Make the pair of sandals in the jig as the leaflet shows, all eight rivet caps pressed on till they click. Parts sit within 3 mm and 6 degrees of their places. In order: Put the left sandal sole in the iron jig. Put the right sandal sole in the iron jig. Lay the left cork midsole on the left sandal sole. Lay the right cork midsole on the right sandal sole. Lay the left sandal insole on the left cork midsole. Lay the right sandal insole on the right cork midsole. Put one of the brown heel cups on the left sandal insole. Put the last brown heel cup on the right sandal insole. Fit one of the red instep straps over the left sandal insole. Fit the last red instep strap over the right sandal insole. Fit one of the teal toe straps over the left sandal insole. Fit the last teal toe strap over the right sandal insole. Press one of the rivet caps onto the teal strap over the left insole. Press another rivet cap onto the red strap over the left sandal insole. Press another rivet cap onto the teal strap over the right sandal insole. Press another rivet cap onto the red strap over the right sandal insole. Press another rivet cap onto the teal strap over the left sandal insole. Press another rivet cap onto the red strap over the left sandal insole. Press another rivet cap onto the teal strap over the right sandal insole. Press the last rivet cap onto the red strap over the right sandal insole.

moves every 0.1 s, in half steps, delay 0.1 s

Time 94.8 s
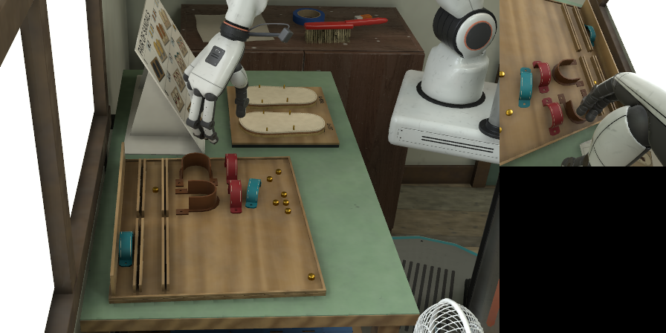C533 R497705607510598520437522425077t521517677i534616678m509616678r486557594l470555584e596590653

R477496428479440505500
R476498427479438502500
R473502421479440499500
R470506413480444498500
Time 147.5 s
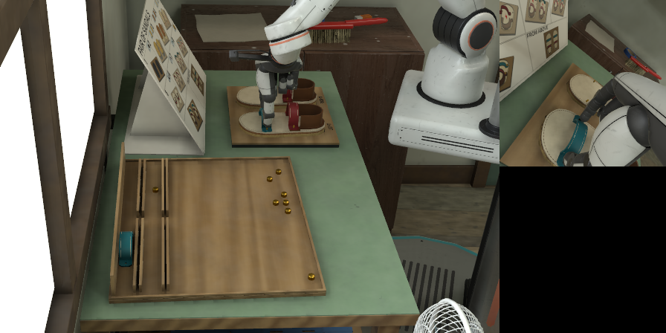C533 R521718648500600501492499600039t522525677i521608678m509563592r486559582l469559574e601588649

Rm500500509r501496505l501496505
Rm500500508r501497505l501497505
Rm500500505r500498504l501498504
R501496501t500498500i500502500r500500503l501500502
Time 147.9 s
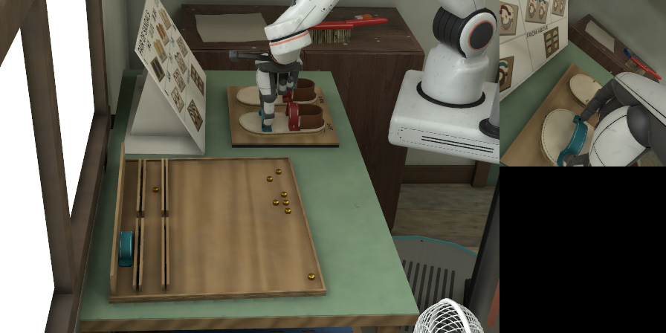C533 R521718648500600501492499600042t522523677i521611678m509562603r487555588l470555580e601588649

R501492501m500500502r500500503l501500503
R501480501t500497500i500503500
R501464499r500501502
R491450483500498497500t500498500r499501502l500501502
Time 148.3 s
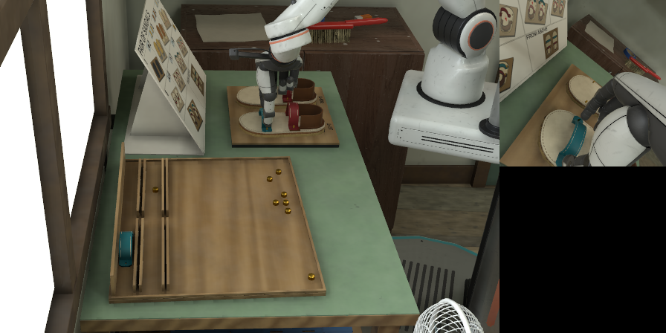C533 R521715648500600501492499600046t522520677i521613678m509562605r487555592l470555583e603587650

R473446455496492493500
R456452428491480486500r500501501
R443466412484464476500
R441482411479452469500
